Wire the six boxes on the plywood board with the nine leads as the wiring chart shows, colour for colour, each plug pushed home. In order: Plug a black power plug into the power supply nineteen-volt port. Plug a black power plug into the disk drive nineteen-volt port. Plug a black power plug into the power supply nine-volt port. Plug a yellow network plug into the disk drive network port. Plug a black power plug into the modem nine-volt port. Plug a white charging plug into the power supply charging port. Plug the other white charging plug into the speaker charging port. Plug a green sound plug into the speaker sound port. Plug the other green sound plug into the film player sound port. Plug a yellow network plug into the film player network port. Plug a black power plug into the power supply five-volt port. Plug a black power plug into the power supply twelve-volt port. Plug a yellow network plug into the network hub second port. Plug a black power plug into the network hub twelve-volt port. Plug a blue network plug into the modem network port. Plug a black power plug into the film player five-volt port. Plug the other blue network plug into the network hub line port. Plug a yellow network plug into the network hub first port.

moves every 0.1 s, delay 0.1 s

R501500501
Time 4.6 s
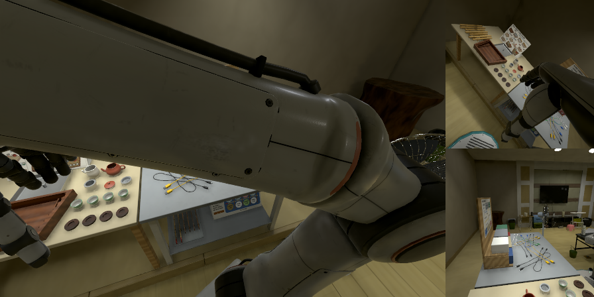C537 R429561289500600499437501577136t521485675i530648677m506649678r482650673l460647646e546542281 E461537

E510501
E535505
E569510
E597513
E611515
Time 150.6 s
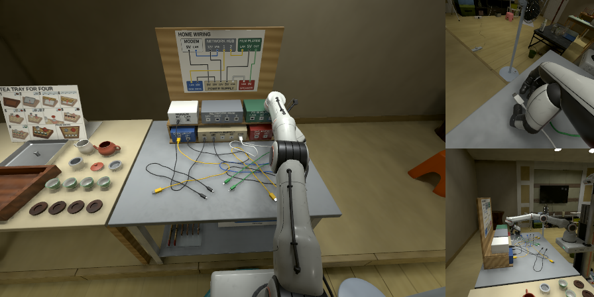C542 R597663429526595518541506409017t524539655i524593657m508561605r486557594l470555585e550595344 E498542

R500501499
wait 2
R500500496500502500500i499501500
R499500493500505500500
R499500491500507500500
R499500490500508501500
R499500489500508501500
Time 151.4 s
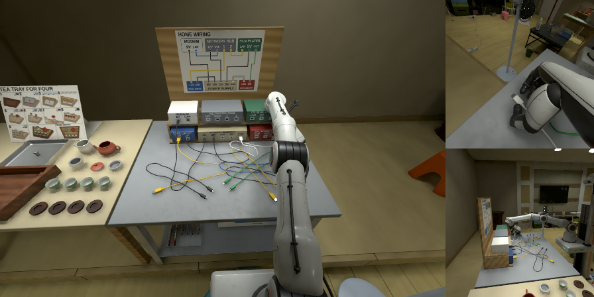C542 R596663427527595516534506406017t524539655i524593656m508561605r486557594l470555585e551595344 E498542

R498500490500508500500t500503500i500498500
R499500493500505500500t500505500i500496501
hold
Rt500503500i500496501
Rt500502500i500495500
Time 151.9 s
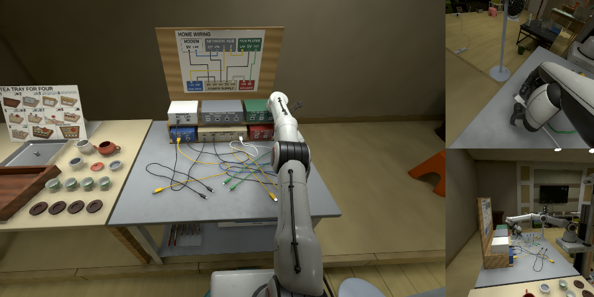C542 R596663423528595513525506403011t524544655i525590657m508561605r486557594l470555585e551595344 E498542

Ri500495500
Rt500503500i500495500
Rt500503500i500495500
Rt500499500i500499500
Rt501501499i501498499m500501499r499500499l500500498
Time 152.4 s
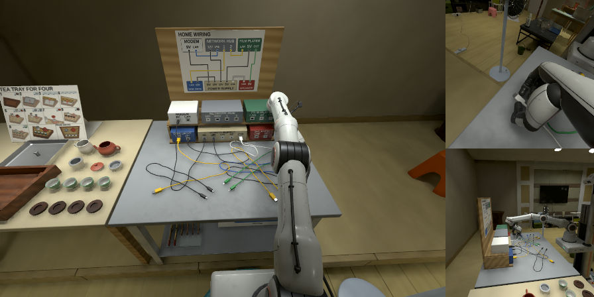C542 R596663423528595513525506403005t524546655i525585657m508561605r486557594l470555585e551595344 E498542

Rt501503498i501497498m501500495r500500496l501500496
hold
Rt500504499i500496499m500500495r500500496l501501496
Rt500502500i500498500
Rt500501500i500499500m500500501r500500501l500500501
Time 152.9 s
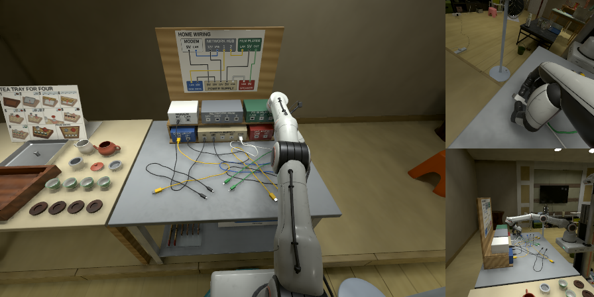C542 R596664423528595513525506403004t525547654i526583656m509561600r486557589l470556581e551595344 E498542

Rt500499500i500501500m500500503
R500499499t500498500i500502500
hold
hold
R499499499500501500500
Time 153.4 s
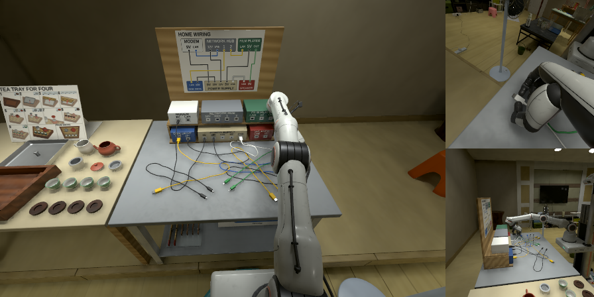C542 R596664423528595513525506403006t524546654i526585656m509561601r486557590l470556582e551595344 E498542

R497499499t500501500
R495499499500502500500i499501500m500500502r500500501l500500501
hold
Ri500501500m500500501
Ri500501500m500500501r499500502l500500501
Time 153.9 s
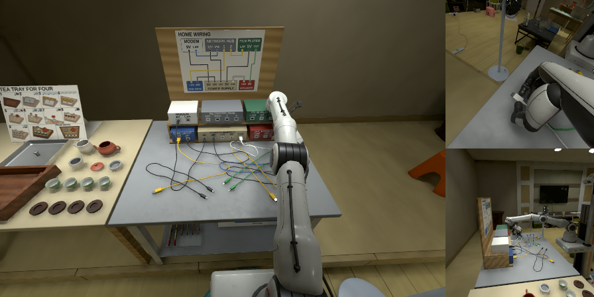C542 R595663423528595512523506403006t524546654i525586656m509561603r486557591l470556582e551597344 E498542

Rt500503500i500497500m500501503r499500503l500500502
Rt500505500i500495500
hold
Rt500500499i500499499
Rt501502498i501497498m500500497r500501497l501500498
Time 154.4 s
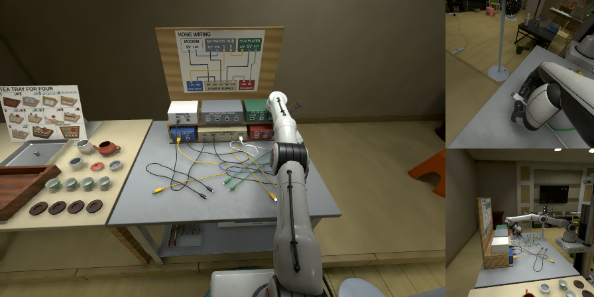C542 R595663423528595512523506403003t524549655i525585657m509562605r486557594l469556584e551597344 E498542

Rt501504498i501496497m500499495r500500496l501501496
Rr500500496
Rt500505499i500496499m500500495r500500496l501501496
Rm500500495r500500496l501501497
Rr500501496l501501497
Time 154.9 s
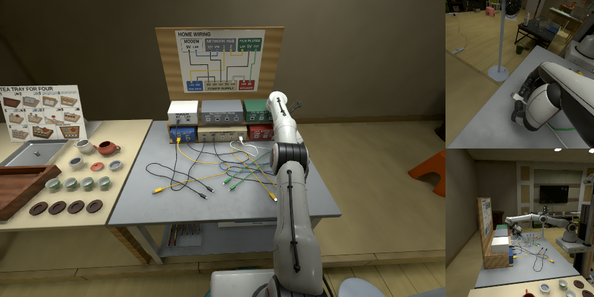C542 R595663423528595512523506403002t525549654i526584656m509561600r486557589l470557580e551597344 E498542

Rt501505498i501495498m500500496r500501496l500501497
Rm500500496r500501496l500501497
hold
R500500498m500501496r500501496l500501497
hold
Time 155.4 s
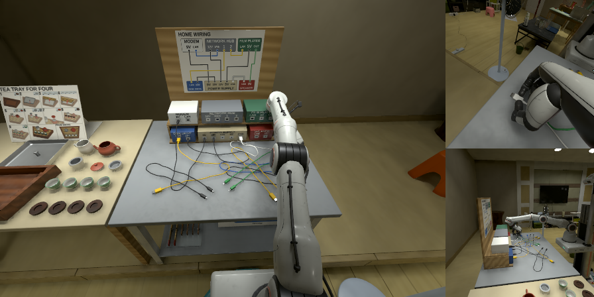C542 R595663423528595512523506403001t525550654i526583656m509562593r486558583l469558575e551597344 E498542

hold
Rm500502498r499502498l500500499
hold
hold
R500494499t501508497i502492496m500499501r500501500
R499488499500499500500t501511496i502489495m500499501
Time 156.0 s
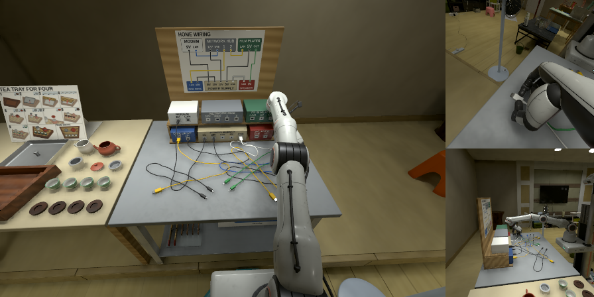C542 R595663423528595512523506403002t525550654i526583656m509564589r486560579l469559572e551597344 E498542

R499480498500496499500t501511495
R498475497500492499500t501512495
R495472495499487500500i502489494m500501499
R491472494499484500500
R485474491499482500500
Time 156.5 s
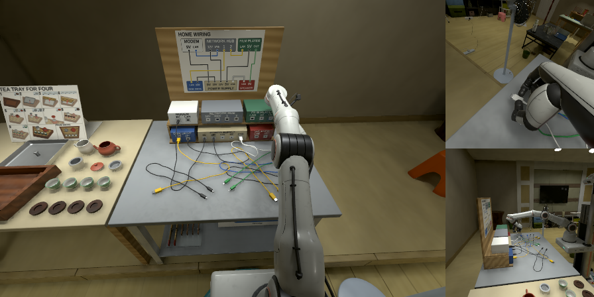C542 R593652422527595516537505407002t525550655i526583657m509564589r486561580l469559572e549585340 E498542

R480479489499483500500
R476485487500483499500
R473489486500482499500
R472493486499482500500
R473497486499483500500
